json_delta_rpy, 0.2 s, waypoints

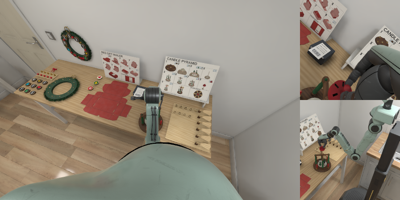R 539 154 307, 3 2 -100, 99 16 3, 5, tips 20 38 149, 22 70 150, 8 54 76, -13 52 67. Base. Camera 100 23 936, 57 18 -80, 30 -95 0

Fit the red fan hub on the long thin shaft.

{"arm": {"position": {"x": 0.0, "y": 0.0, "z": -2.5}, "grip": 0.00, "thumb": {"thumb_x": 2.2, "thumb_y": 12.1, "thumb_z": -3.1}, "index": {"index_x": 2.0, "index_y": -12.1, "index_z": -3.5}, "middle": {"middle_x": 0.0, "middle_y": 0.1, "middle_z": 0.0}, "ring": {"ring_x": 0.0, "ring_y": -0.6, "ring_z": 0.6}}}
